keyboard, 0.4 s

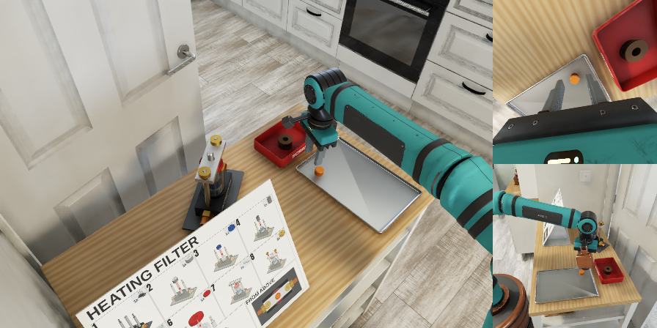R 184 806 745, 0 100 -1, -39 1 92, 42. Camera 893, 0 75 66, 100 0 0

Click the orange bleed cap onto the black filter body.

> d12 f22 w1 q2
